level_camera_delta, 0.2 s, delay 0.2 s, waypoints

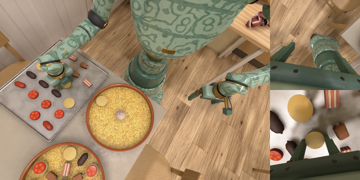R -246 749 299, 0 100 0, 69 0 72, 51. L 425 628 205, -1 100 0, -99 -1 12, 110. Base. Camera 1518, 14 93 35, 99 -15 0

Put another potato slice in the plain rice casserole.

R501470500499499499498 L500500500499500499500 B500500500
